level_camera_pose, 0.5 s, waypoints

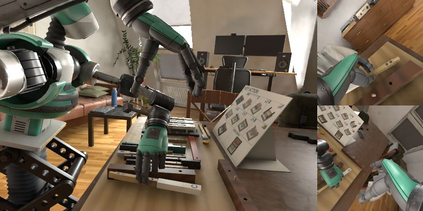R 16 48 409, 1 100 1, 99 -1 12, 96, tips 15 -12 123, 21 106 124, 4 106 125, -13 107 122, -28 104 102. L -21 302 510, -1 100 -5, 18 6 98, 8, tips 15 -35 124, 24 -58 126, 6 -59 125, -10 -40 61, -21 -40 55. Base. Camera 352, 1 20 98, 100 -5 0
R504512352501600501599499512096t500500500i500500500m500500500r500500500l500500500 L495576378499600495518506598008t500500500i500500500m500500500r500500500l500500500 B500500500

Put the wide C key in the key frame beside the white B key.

L497558400499600495517505598000t501491497i499506498m500504498r500499496l500500497
